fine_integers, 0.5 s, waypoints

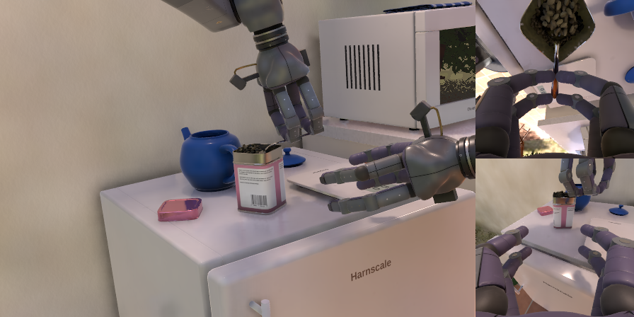R 523 -14 926, 87 42 -26, 44 -90 0, 92, tips 22 -56 176, 22 56 176, -22 56 176, -22 -56 176. L 677 -40 971, -7 -22 -97, 94 -33 0, 0, tips 22 10 155, 22 -9 155, -22 -12 156, -22 12 156. Camera -113 542 1178, 85 -47 -23, -51 -86 -9
52325,-1406,92593,-22353,-5218,-17206,9243,2205,-5580,17574,2211,5582,17605,-2211,5628,17605,-2211,-5627,17585,67739,-3983,97054,24443,17264,-2819,11,2235,1039,15509,2211,-892,15547,-2211,-1211,15592,-2211,1235,15584

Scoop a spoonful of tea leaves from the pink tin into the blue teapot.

52317,-1411,92589,-22357,-5222,-17194,9211,2205,-5563,17575,2211,5532,17609,-2211,5656,17618,-2211,-5590,17585,67317,-5271,97029,25540,18079,-247,0,2235,935,15464,2211,-669,15434,-2211,-211,14892,-2211,143,14828
